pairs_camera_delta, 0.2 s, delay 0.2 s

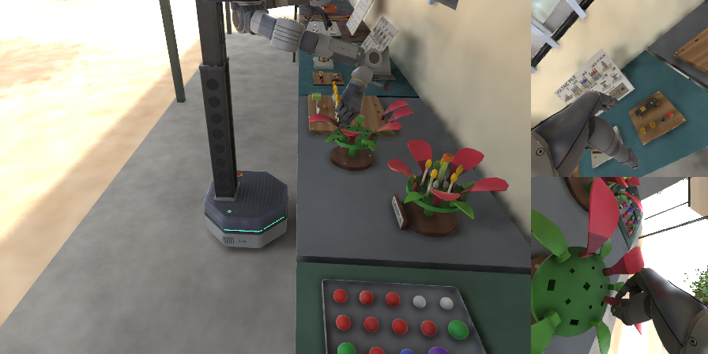R 261 -181 1171, -46 70 55, -9 58 -81, 2, tips 15 35 124, 16 60 125, 7 45 63, -10 43 56, -22 41 51. L 273 -808 1816, 1 81 58, -100 -4 7, 96, tips 15 12 123, 21 -106 124, 4 -106 125, -13 -107 122, -28 -104 102. Base. Camera 1519, -2 -81 -58

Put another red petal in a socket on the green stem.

R: position x=+1 y=-1 z=+1 rotation rx=+0.0 ry=+0.0 rz=-0.1 grip=-2 thumb thumb_x=+1 thumb_y=+11 thumb_z=-3 index index_x=+2 index_y=-11 index_z=-4 middle middle_x=+0 middle_y=+0 middle_z=+0 ring ring_x=+0 ring_y=-1 ring_z=+0 little little_x=+1 little_y=-1 little_z=+1 | L: position x=+0 y=+0 z=+0 rotation rx=-0.1 ry=+0.0 rz=+0.0 | base forward=+0 left=+0 turn_left=+0.0
